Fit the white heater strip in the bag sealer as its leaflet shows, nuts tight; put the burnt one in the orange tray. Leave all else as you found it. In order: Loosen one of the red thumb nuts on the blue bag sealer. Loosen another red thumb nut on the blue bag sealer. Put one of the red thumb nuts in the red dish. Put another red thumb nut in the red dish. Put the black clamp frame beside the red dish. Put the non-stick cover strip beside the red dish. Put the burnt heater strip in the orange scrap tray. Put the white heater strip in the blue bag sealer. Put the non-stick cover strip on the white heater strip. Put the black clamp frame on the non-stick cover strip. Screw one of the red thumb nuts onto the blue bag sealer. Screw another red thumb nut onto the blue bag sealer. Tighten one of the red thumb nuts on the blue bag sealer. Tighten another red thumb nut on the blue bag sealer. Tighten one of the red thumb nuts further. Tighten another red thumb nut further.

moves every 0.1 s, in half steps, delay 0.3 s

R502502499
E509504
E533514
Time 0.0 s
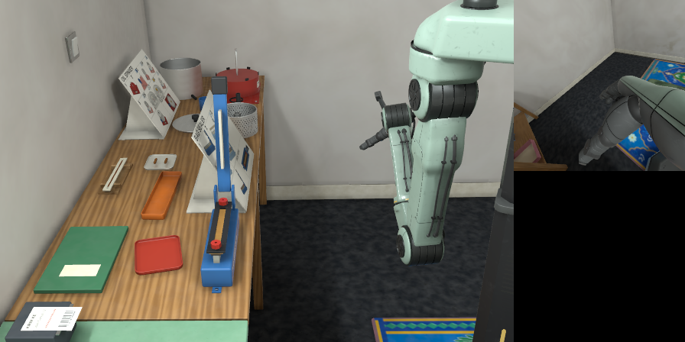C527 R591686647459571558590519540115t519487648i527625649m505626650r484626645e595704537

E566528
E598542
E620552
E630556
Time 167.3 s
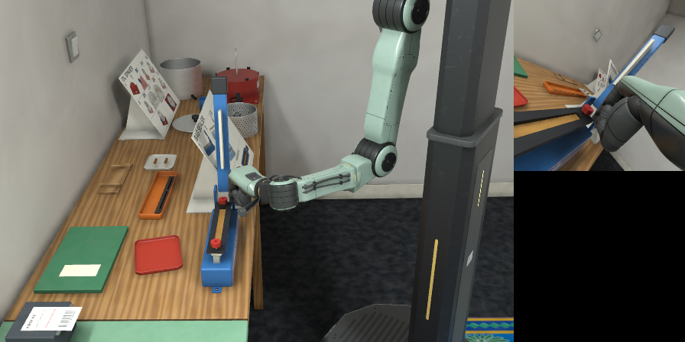C527 R475704604470582549458442570000t527552597i524556648m508552590r486549580e579677608

R487498473500502500500
R480498466
R473500472i500498500
R464502483i500499500
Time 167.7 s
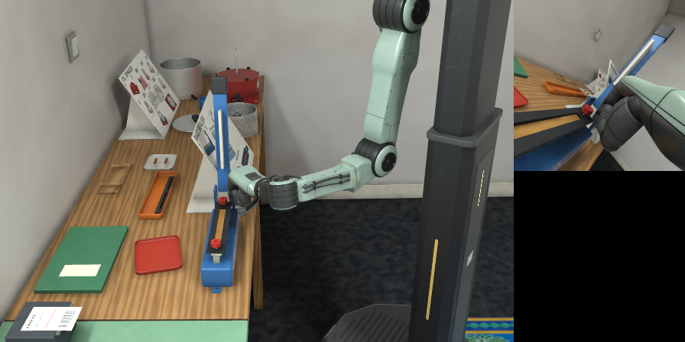C527 R475704603470582549458443570000t527553597i523557649m508552590r486549580e579677607

R465504500
R473502515i499503501
R483500525i499505502
R494502531
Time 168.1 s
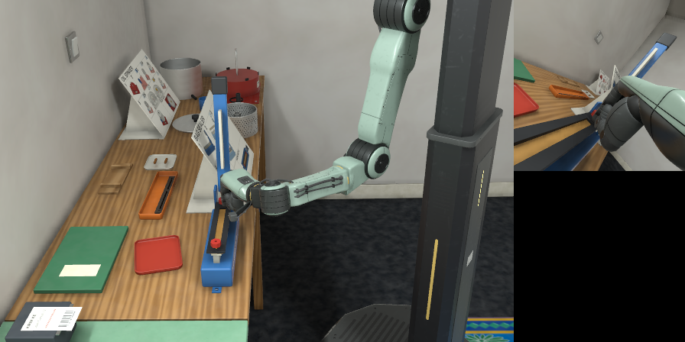C527 R469704598471582550458442570000t527552597i524555648m508552590r486549580e572675602

R506502536i499505502
R520502532
R534502525i499503501
R539500509i500501500
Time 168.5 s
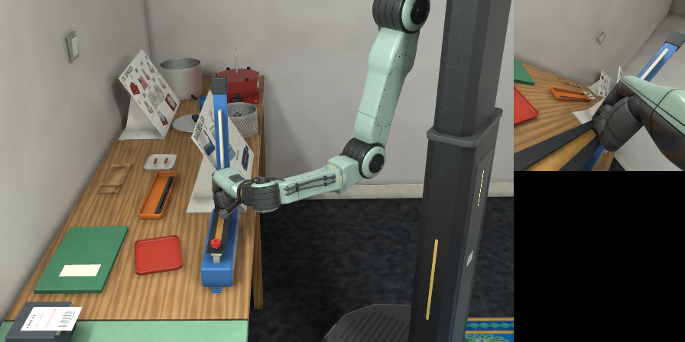C527 R464704602471582549458443571000t527552597i523556648m508552590r486549580e570675602

R538500493i500501500
R528502479i500498499
R520504469
R509502465
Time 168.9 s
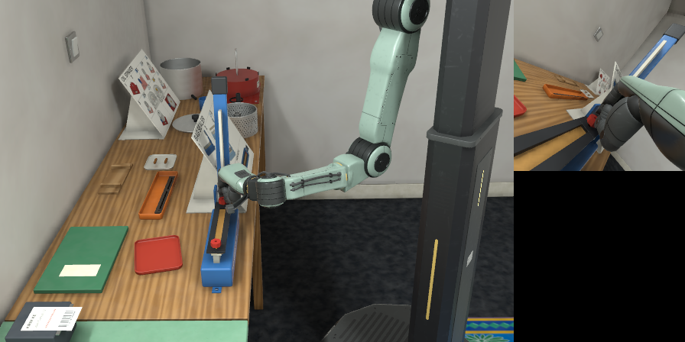C527 R470704607471582549458443571000t527553597i522562650m508552590r486549580e577677607

R493502462i501496499
R480502468i500500501
R464502477i500501500
R462504495i500502501
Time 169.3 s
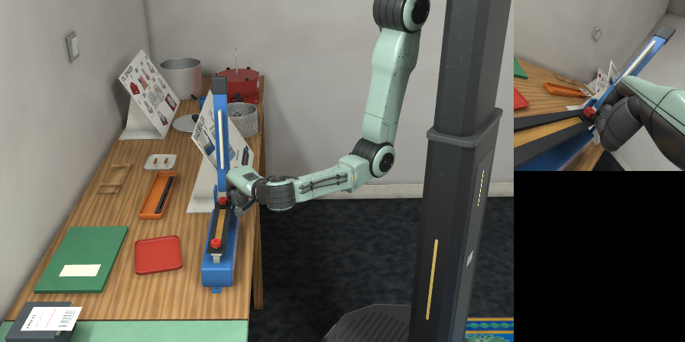C527 R474704602471582550459442571000t527553597i523558649m508552590r486549580e577677606

R468502510
R477500522
R488500530i499505502
R500502535
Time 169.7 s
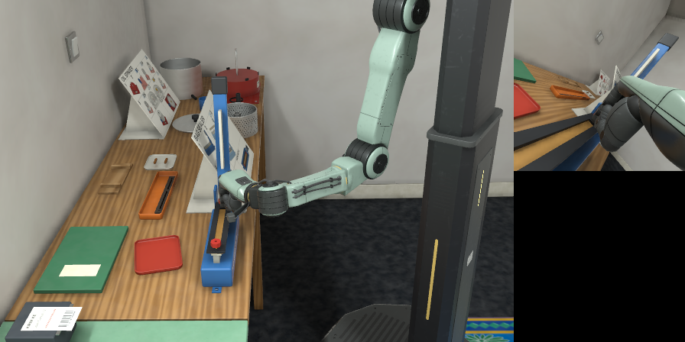C527 R468704598471582550458443570000t527552597i524554648m508552590r486549580e571675601

R514502535i498506502
R529502528i498505502
R540502516
R539500499
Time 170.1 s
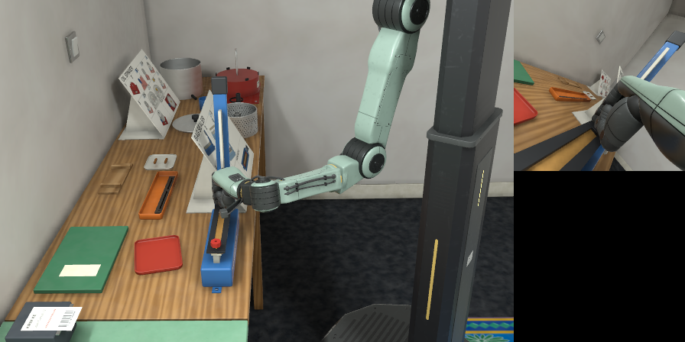C527 R464704603471582549458443571000t527552597i524556648m508552590r486549580e571675603

R532502484i499500500
R521502473i500497499
R512502468i501494498
R498502465i501492498
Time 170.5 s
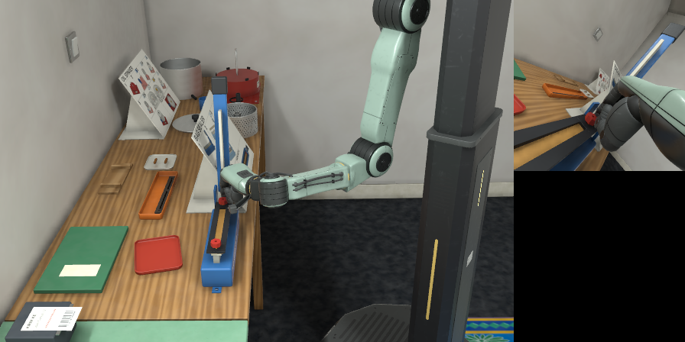C527 R471704607471582549458443571000t527553597i522562650m508552590r486549580e576677607

R484500464i502489497
R469500470i502490497
R455502481i501496499
R461506503i500501500
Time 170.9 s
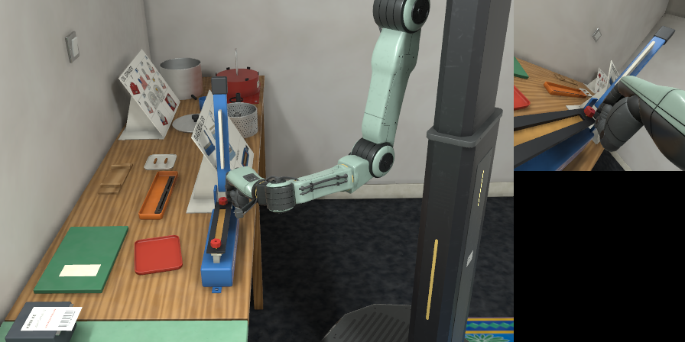C527 R474704602471582550459442571000t527553597i522563650m508552590r486549580e576676605

R474502520i499502501
R489498528
R500500533
R510502532
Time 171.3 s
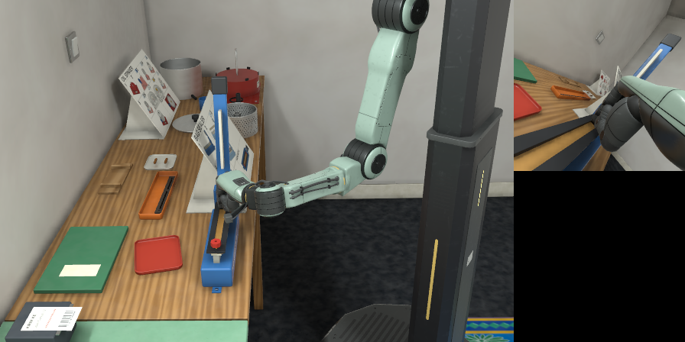C527 R466705598471582550458443570000t527552597i524555648m508552590r486549580e571675601

R525502531i499507503
R538502524i499506502
R546500507
R541500489i500499500
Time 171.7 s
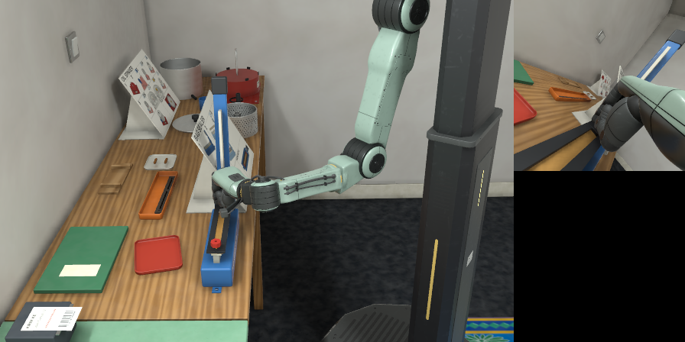C527 R464704604471582549458443571000t527552597i524555648m508552590r486549580e571675603

R533502478i500497499
R524502478
R516502489
R511500498i500498499
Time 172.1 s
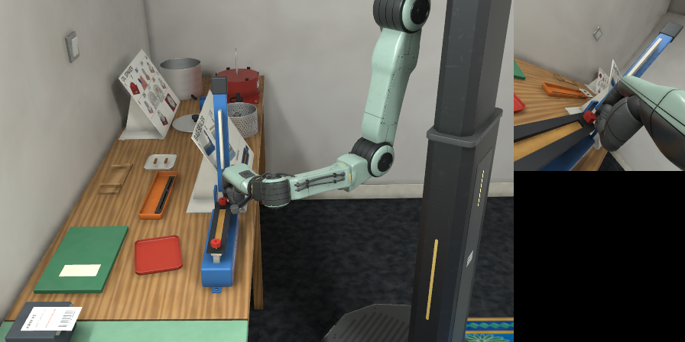C527 R473704606471582549458443571000t527553597i523561650m508552590r486549580e578677607

hold
hold
Ri500498500
hold
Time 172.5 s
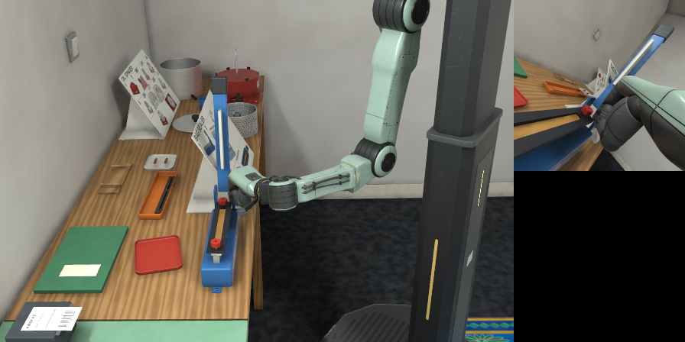C527 R476704604471582549458443570000t527553597i523558649m508552590r486549580e579677607

R498502491
R488502477i500501500
R479502470
R475502473i500499500
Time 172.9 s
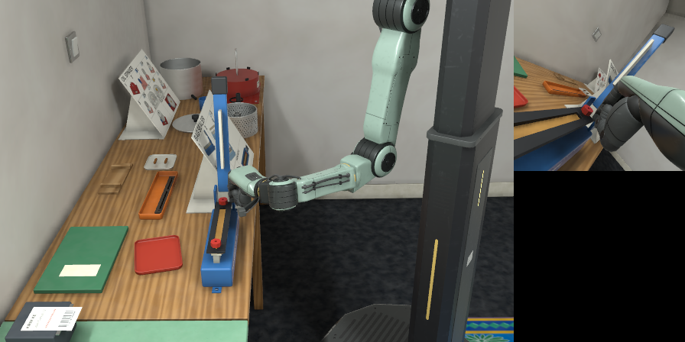C527 R475704604471582549458443570000t527553597i523557649m508552590r486549580e579677607

R468502484i500501501
R468502498
R474502509i499503501
R480500521i499505502
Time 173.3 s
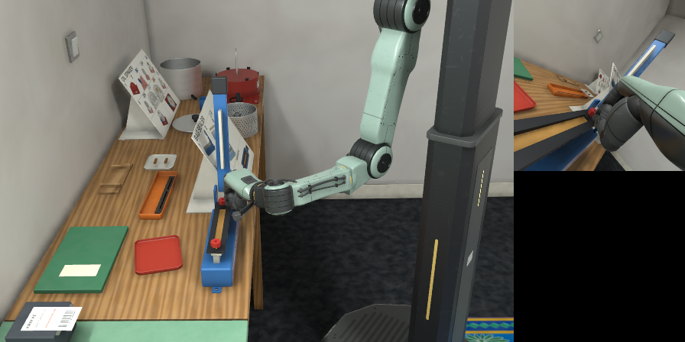C527 R471704598471582550458442570000t527553597i524555648m508552590r486549580e572675602

R489500528i499506502
R498500534i499507502
R512502533
R525502527i499504501
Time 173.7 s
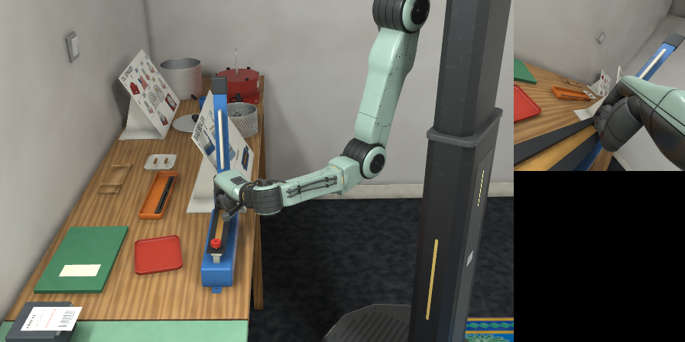C527 R465705600471582549458443571000t527552597i524553648m508552590r486549580e570675601

R534502516i499501501
R536500505i499500500
R532500492
R526502480i500498499
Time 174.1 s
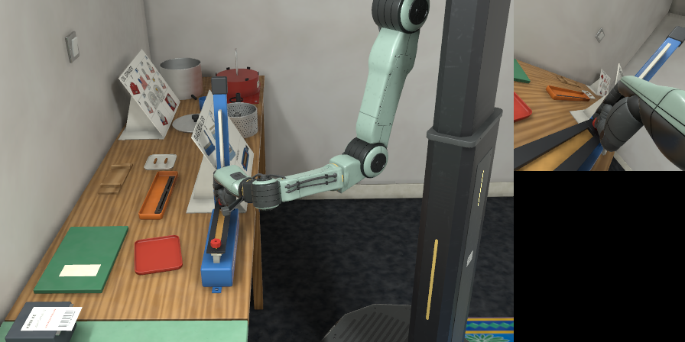C527 R466705606471582549458443571000t527553597i523561650m508552590r486549580e573676605

R517502473500500500500i500497499
R508502467i501494498
R496502467i501495498
R482500468i501494498
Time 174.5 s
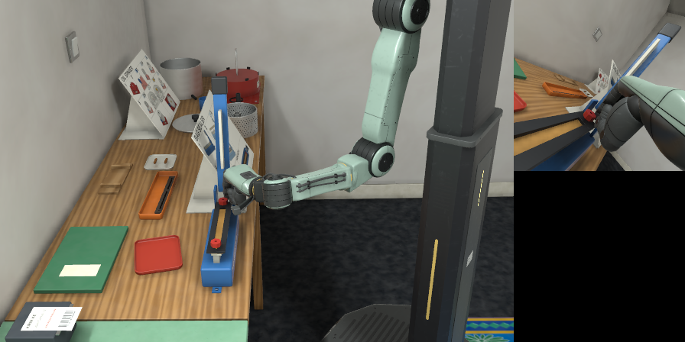C527 R473705605471582549458443571000t527553597i522564651m508552590r486549580e577677607

R466502473i501495498
R452502483i501496499
R461504503i500501501
R474502518i500501501
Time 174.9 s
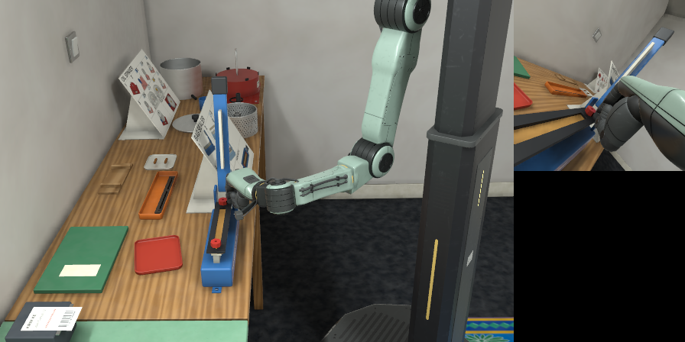C527 R474704600471582550459442571000t527553597i523559649m508552590r486549580e575676604

R489498526i500499500
R498500530i500497499
R506502532i499501501
R519502530i499504502
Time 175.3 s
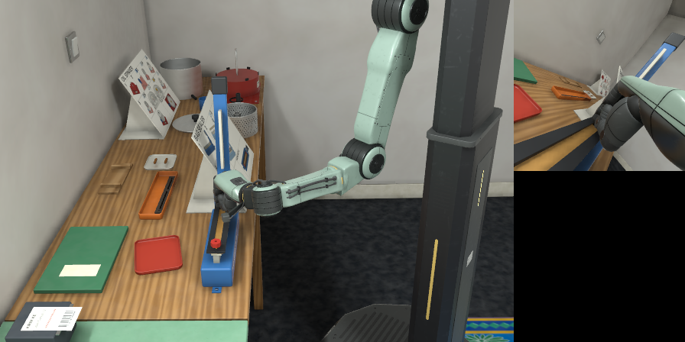C527 R465705600471582549458443571000t527553597i524554648m508552590r486549580e570675602

R534502525i499506502
R544502514i499503501
R541500498
R532502482
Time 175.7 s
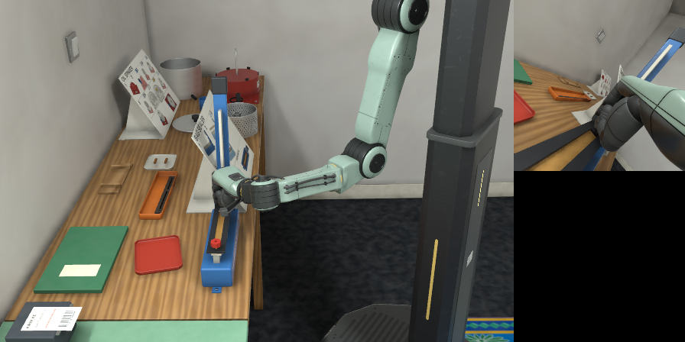C527 R464705605471582549458443571000t527552597i523556649m508552590r486549580e572675604

R519502473i500498499
R510502467
R501500464
R489500461i501491497
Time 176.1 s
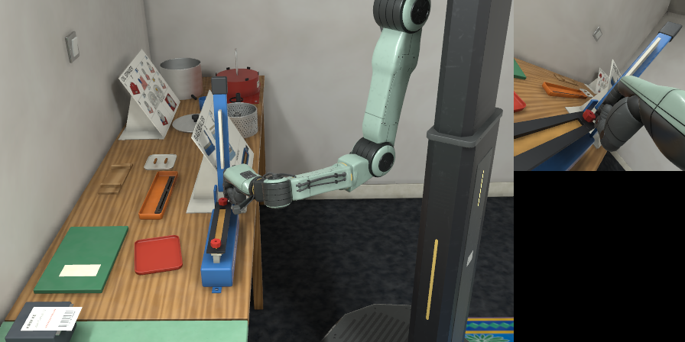C527 R473705605471582549458443571000t527553597i522563650m508552590r486549580e578677607

R489500471i501491497
R503502494i501496499
R519504520i500501501
R518498534i499504501
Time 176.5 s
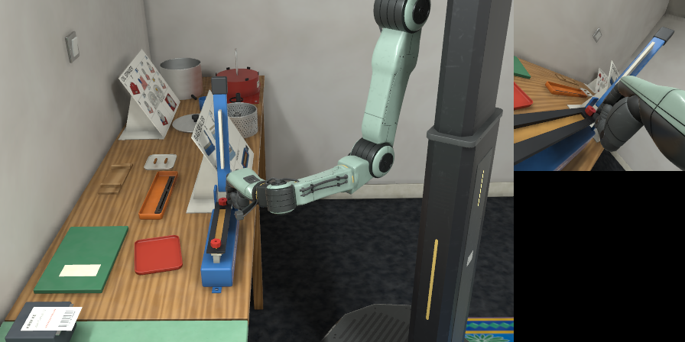C527 R474705600471582550459442571000t527553597i523558649m508552590r486549580e576676604

R511496529
hold
Ri500502501
hold
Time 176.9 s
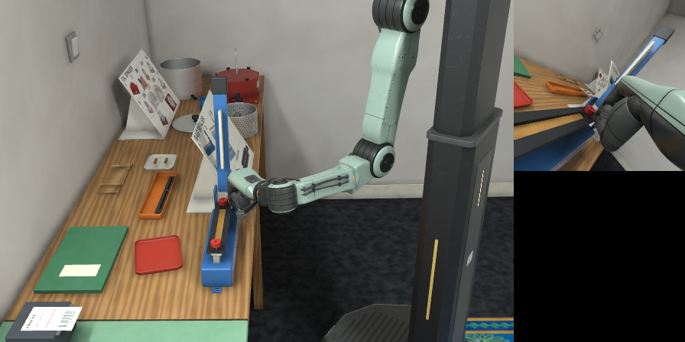C527 R475705602471582549458443571000t527552597i524556648m508552590r486549580e578677606

hold
R504484501
R503468496
R499452475500496500500
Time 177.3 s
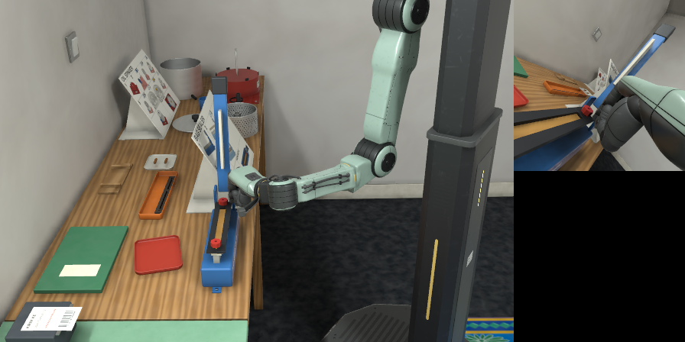C527 R475705604471582549458443571000t527552597i523557649m508552590r486549580e579677607

R497444453498488498500
R498462426496482497500
R499488406496476497500
R497504398498472498500
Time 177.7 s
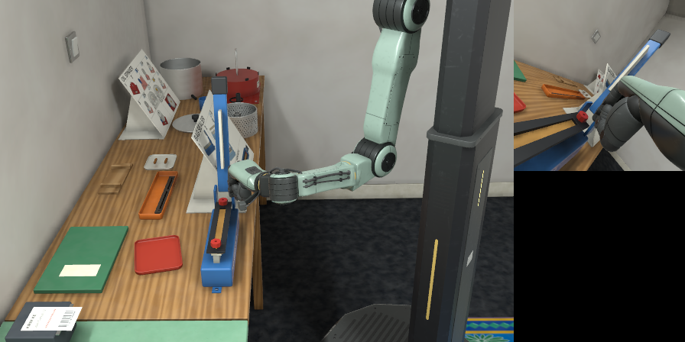C527 R475698602470582548457443570000t527552597i523558649m508552590r486549580e578677607

R495508397496472497500
R495508397495472495500
R496510400495474495500
R496520404494474497500
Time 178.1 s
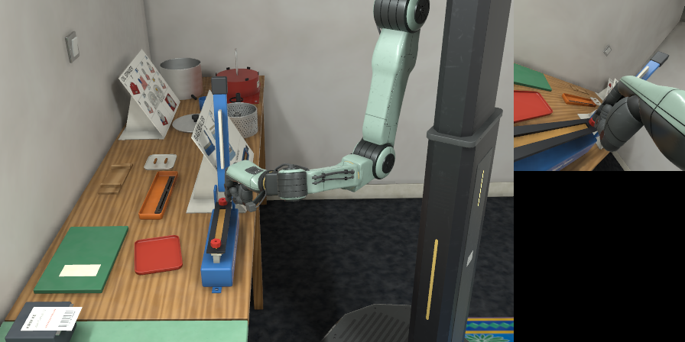C527 R474693583464584541444445563000t527552597i523558649m508552590r486549580e577676602

R496528414494476497500
R497538449496486499500
R499542482498494500500
R502536498498496500500
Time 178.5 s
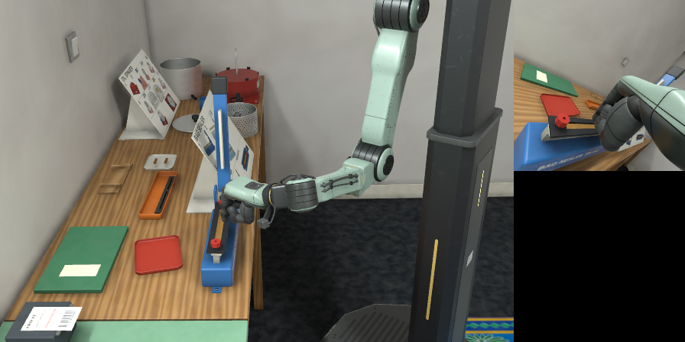C527 R473695560460586531431449552000t527552597i523558649m508552590r486549580e575674595

R504522503498496500500
R502510500500496500500
hold
hold
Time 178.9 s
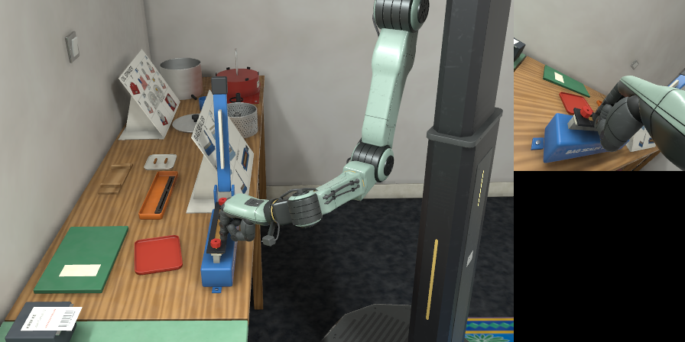C527 R472703553458587527428450548000t527552597i523558649m508552590r486549580e575674594

R500500480
R497498463
R491500460
R481500460
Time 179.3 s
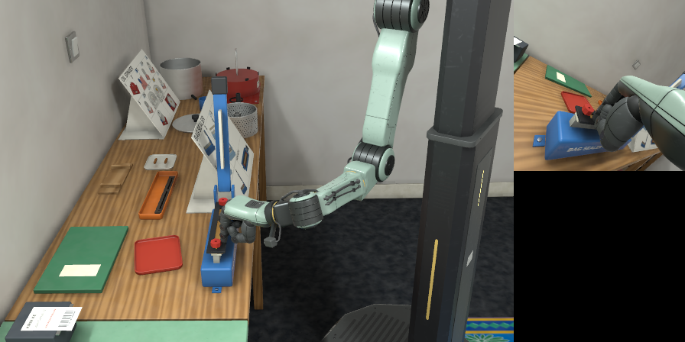C527 R472704553458587527427450546000t527552597i523558649m508552590r486549580e575674595

R468502474
R465502491i499503501
R468502508
R474502521i499505502
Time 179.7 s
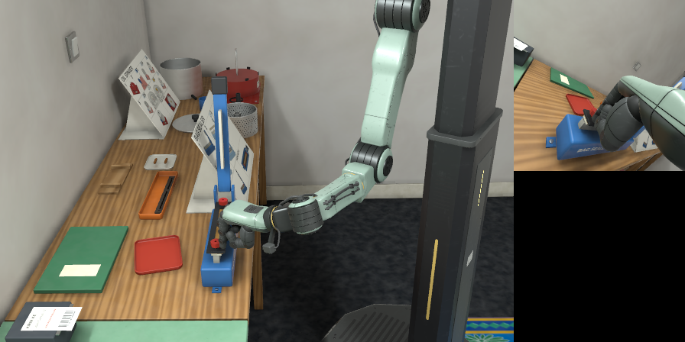C527 R471704546458586527427450546000t527552597i524555648m508552590r486549580e572672588

R484502530i499506502
R496502534
R509502536i499504501
R523502531
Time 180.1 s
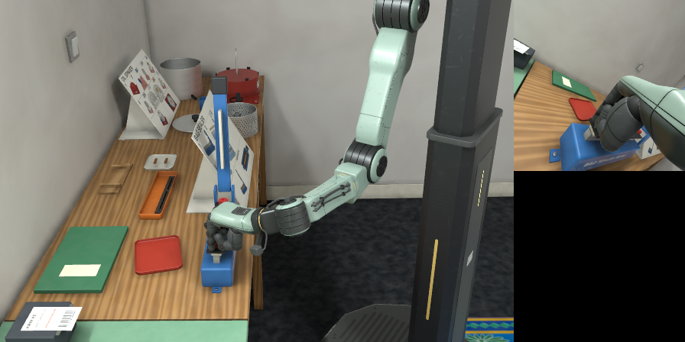C527 R463704546458587527427450546000t527552597i524555648m508552590r486549580e568670586

R531502518
R536502503
R533502486i499500500
R527504477i500499500
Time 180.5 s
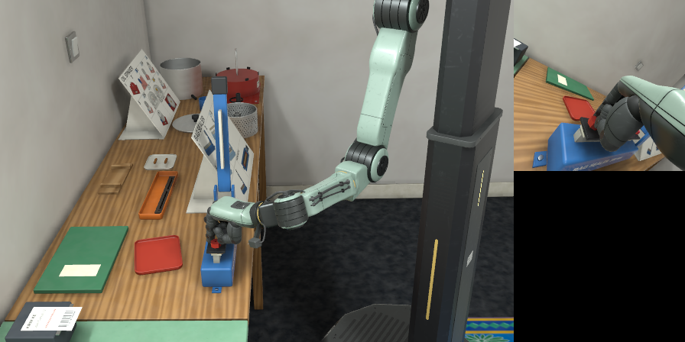C527 R464704553458587526427450546000t527553597i523560650m508552590r486549580e571673592

R516502466i500497499
R503500462500498500500i500496499
R487500459
R469500458i500497499
